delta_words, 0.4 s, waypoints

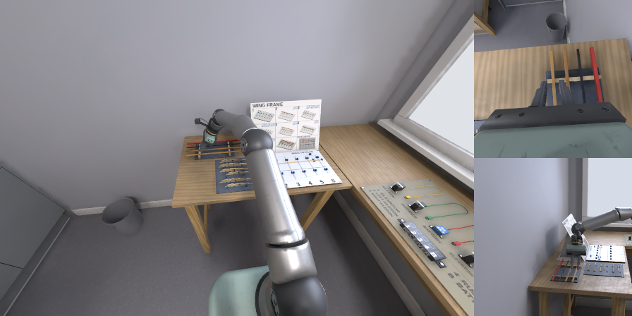R -203 578 691, -54 84 -6, -12 -1 99, 24. Base. Camera 1500, 0 69 72, 100 0 0

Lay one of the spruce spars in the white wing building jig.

R left 1 down 34 tipleft 1 B500500500
